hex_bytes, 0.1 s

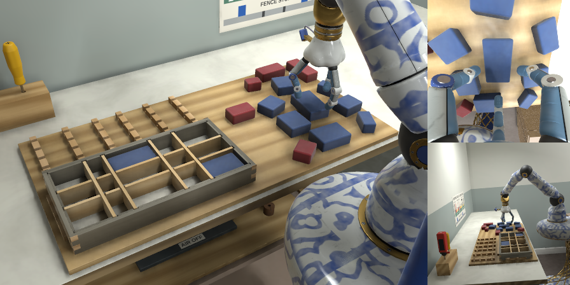R 250 556 927, 1 100 0, 99 -1 -13, 74, tips 0 -45 147, 39 22 146, -39 22 147. Base. Camera 1427, 0 60 80, 100 0 0

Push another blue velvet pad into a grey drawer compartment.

8007FF8338008008007A7800800800800800800800800800800800800
